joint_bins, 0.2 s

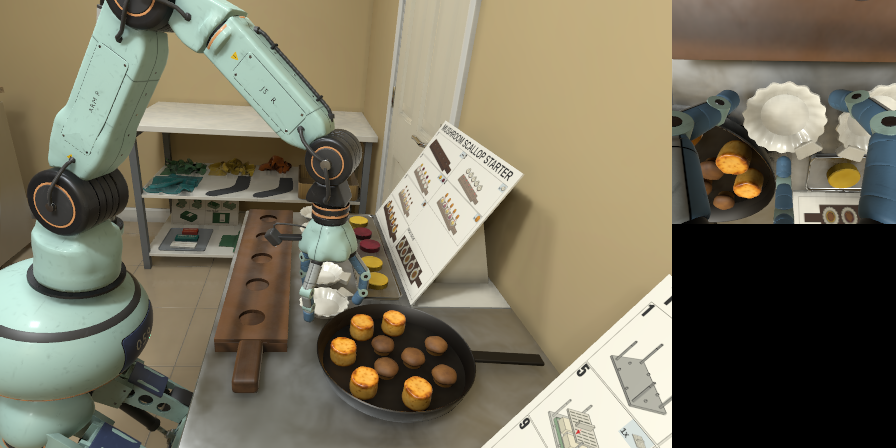R joints 14 12 110 4 48 -80, 407 -105 34, 0 0 -100, 45 90 0, 96, tips 0 -56 146, 49 28 147, -49 28 147. Torso joints 172. Base. Camera 385 -740 466, 5 91 -42, 100 -2 7

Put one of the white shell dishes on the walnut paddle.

128 129 129 128 126 128 172 128 128 128 128 128 128 128 128 128 128 128 128 128
